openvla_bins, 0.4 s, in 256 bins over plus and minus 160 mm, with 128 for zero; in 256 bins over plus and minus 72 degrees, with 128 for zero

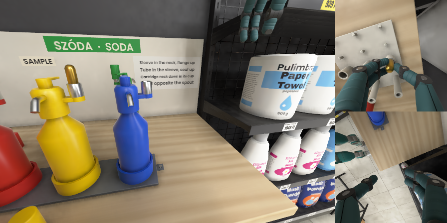R 190 -171 252, -1 93 37, 17 -36 92, 59, tips 0 -39 145, 12 38 147, -12 37 147. L -687 156 250, -1 93 36, -99 -6 13, 8, tips 0 13 144, 12 -12 146, -12 -12 146. Base. Camera 301, 0 -93 -37

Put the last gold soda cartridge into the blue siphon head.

128 128 128 128 128 128 121 128 128 128 128 128 128 128 128 128 128 113 122 128 128 128 0 128 127 128 128 129 128 128 129 127 128 128 128
